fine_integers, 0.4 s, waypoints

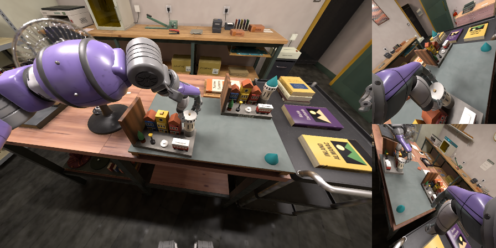R 329 -430 282, 0 0 -100, 88 48 0, 46, tips 15 16 124, 23 78 126, 7 77 125, -10 40 66. L 446 -12 168, -2 -4 -100, -72 69 -1, 42, tips 15 -17 124, 24 -74 126, 6 -74 125, -11 -43 55. Base. Head 0 49. Camera 139 0 466, 66 0 -75, 0 -100 0
32854,-42979,28177,15979,27035,42,4648,1506,1604,12431,2336,7757,12555,654,7746,12511,-1033,3998,6583,44613,-1183,16847,12196,-28620,426,4190,1478,-1704,12430,2426,-7425,12557,618,-7362,12486,-1074,-4348,5546,0,0,0,-15,8487

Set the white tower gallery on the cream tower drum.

32938,-43003,28159,15982,27040,40,4658,1505,1605,12406,2334,7762,12553,648,7798,12509,-1047,4007,6539,44526,-1182,16300,12177,-28587,318,2668,1675,-3786,12024,2303,-6396,12341,652,-6333,12259,-1028,-4296,5576,0,-4,-1,-23,8485
